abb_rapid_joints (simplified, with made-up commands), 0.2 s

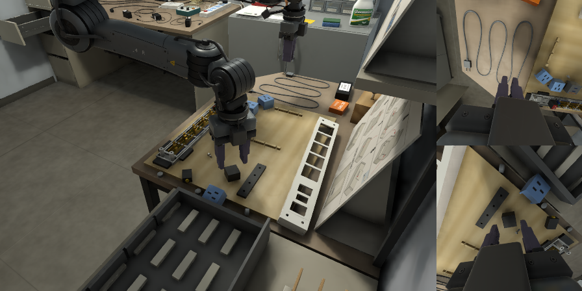R joints -11 -1 -14 94 28 -82 28, 345 -180 68, 0 0 -100, -66 -75 0, 48. L joints -21 -5 12 115 -5 -93 -8, 301 298 143, 0 0 -100, 0 -100 0, 10. Torso joints 647. Base. Camera 594 -638 531, -41 66 -63, 86 51 -3
T_ROB_R: MoveAbsJ [-11.5,-1.0,-14.2,94.0,27.6,-82.4,27.9], v10, fine, tool0;
T_ROB_R: g_MoveTo 47.9;
T_ROB_L: MoveAbsJ [-21.2,-4.8,11.8,114.8,-5.2,-93.2,-7.6], v10, fine, tool0;
T_ROB_L: g_MoveTo 9.9;
Set_torso [647.1];
Set_base [0.0,0.0,0.0];

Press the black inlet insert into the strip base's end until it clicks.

T_ROB_R: MoveAbsJ [-11.3,-1.2,-13.8,93.5,27.3,-82.1,27.7], v20, fine, tool0;
Set_base [-0.2,0.1,0.0];
